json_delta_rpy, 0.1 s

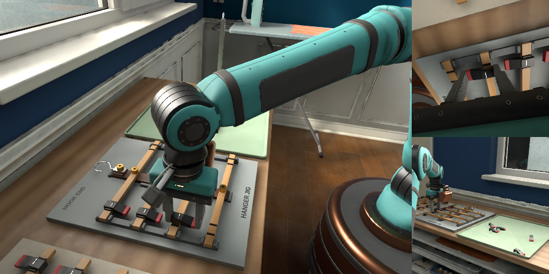R 803 417 48, 0 0 -100, 99 -13 0, 49. Base. Camera 738 764 467, 7 -83 -55, -99 -12 4

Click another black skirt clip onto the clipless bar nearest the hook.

{"arm": {"position": {"x": 0.4, "y": 0.1, "z": -0.8}, "grip": 0.35}}
